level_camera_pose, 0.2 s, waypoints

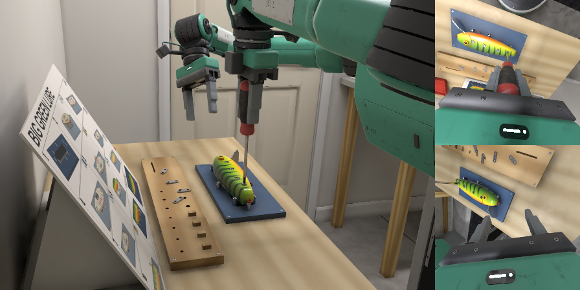R -30 276 992, 13 87 -48, -68 43 59, 70. L 63 210 750, -1 100 0, 38 1 -92, 29. Base. Camera 387, 1 34 94, 100 -3 0
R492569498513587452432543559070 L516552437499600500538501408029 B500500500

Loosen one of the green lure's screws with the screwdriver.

L516553437500600500578500437019
